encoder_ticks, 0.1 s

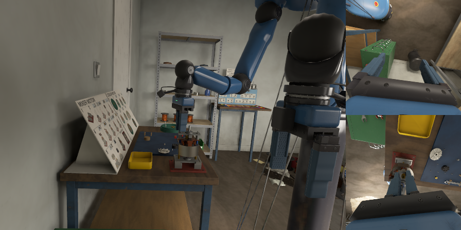R joints -30 19 85 0 -104 -170, 487 16 162, 0 0 -100, 33 -94 0, 17. L joints 48 9 106 0 -115 -48, 346 510 201, 0 0 -100, 0 100 0, 94. Torso joints 833. Base. Camera 589 848 350, -8 -98 -16, -100 7 6
1711,2260,3018,2047,866,115,17,2594,2149,3253,2048,742,1502,94,833,0,0,2048

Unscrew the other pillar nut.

1711,2261,3016,2047,866,251,17,2594,2149,3253,2047,742,1502,94,833,0,0,2048
